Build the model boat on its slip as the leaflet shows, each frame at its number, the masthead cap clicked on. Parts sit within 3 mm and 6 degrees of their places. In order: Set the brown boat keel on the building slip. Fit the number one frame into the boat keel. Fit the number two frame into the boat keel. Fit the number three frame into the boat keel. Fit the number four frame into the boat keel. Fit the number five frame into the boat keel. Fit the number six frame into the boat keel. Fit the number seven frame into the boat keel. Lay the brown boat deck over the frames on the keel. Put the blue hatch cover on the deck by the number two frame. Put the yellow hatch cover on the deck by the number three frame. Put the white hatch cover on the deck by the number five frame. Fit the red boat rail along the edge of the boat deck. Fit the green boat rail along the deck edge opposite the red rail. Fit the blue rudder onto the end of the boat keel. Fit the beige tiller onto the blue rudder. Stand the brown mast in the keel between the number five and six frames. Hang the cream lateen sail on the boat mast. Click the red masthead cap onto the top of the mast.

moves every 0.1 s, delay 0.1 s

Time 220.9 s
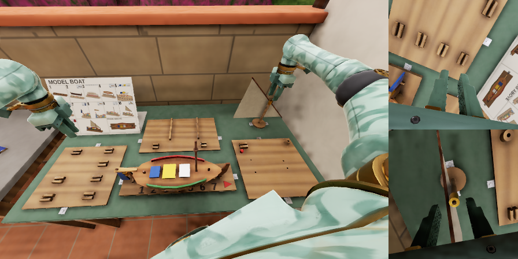C549 R600599389504600498506497400038e601544318 L388595328500600501474499597016e386545255 E476549

R500520500
R500518499
R500512499
R500506500
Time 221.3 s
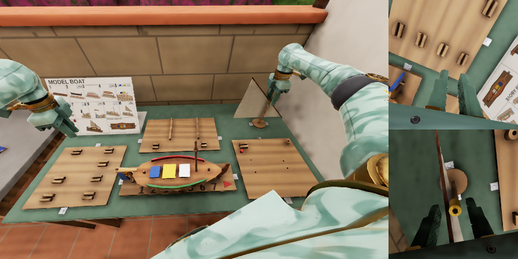C549 R600607389505600497505497400038e601547318 L388595328500600501474499597016e386545255 E476549

hold
hold
hold
R500499499500500500462
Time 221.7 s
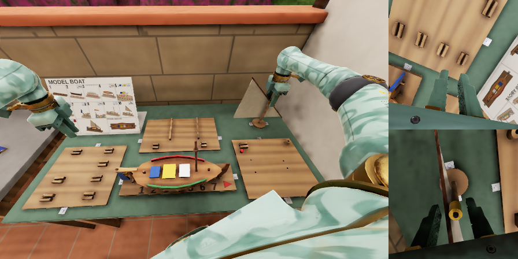C549 R600608389505600497505497400038e600547319 L388595328500600501474499597016e386545255 E476549

hold
hold
hold
R500493499
R500482499
